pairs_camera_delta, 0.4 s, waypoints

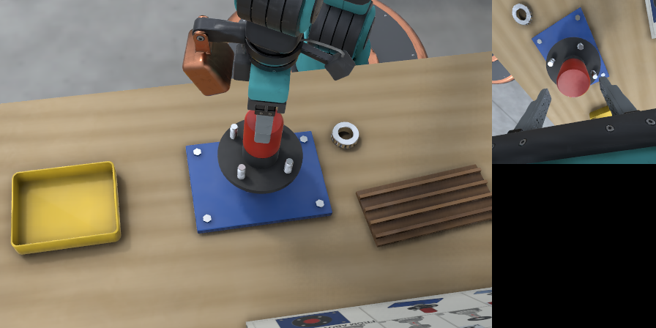R 26 -75 851, -5 50 87, -10 86 -50, 74. Base. Camera 909, 4 -50 -87

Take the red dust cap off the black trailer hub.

position x=-1 y=+20 z=+36 rotation rx=-0.1 ry=+1.1 rz=+1.8
